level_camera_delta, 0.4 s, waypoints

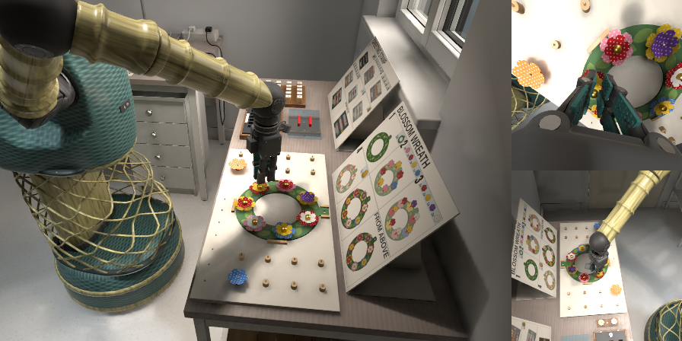R 27 619 778, -1 100 1, 41 1 -91, 13. Camera 694, 0 61 79, 100 0 0

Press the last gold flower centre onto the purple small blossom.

R588501477500500499495
